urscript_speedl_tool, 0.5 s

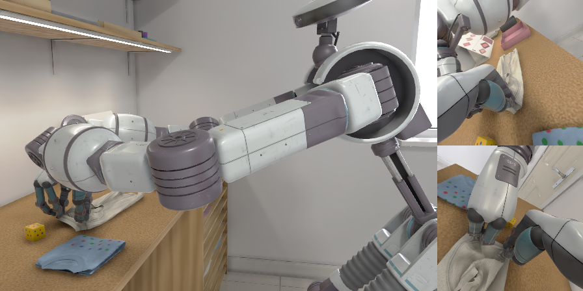R -475 386 1079, 2 100 3, -42 4 -91, 0, tips 21 42 153, 32 58 153, 6 57 153. L -387 386 1041, 0 100 4, 0 4 -100, 0, tips 20 -54 153, 28 -66 155, 6 -62 154. Base. Camera 428, 0 17 98, 100 0 0

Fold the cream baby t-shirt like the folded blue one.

speedl(in_tool([-0.001, -0.019, -0.036, -0.03, -0.01, 0.00]), a=5) # right
rq_move(255) # right
set_thumb([0.000, 0.000, 0.000]) # right
set_index([0.000, 0.000, 0.000]) # right
set_middle([0.000, 0.000, 0.000]) # right
speedl(in_tool([0.007, -0.018, -0.036, 0.00, 0.00, 0.04]), a=5) # left
rq_move(255) # left
set_thumb([-0.005, 0.051, 0.018]) # left
set_index([0.002, -0.033, 0.012]) # left
set_middle([-0.001, -0.017, 0.008]) # left
set_base([0.000, 0.000, 0.000])
